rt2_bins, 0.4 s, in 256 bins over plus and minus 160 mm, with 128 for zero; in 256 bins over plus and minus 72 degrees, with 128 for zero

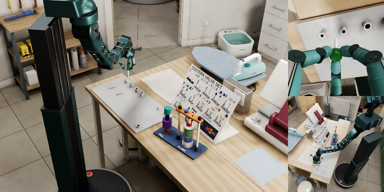R 163 522 153, 0 1 -100, 4 -100 -1, 17, tips 0 -16 152, 14 8 152, -15 9 152. Base. Camera 620 -1556 1431, -14 80 -58, 99 16 -1

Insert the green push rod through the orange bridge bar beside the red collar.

0 177 67 172 128 128 119 251 128 128 128 128 128 128 128 128 128 128 128 128
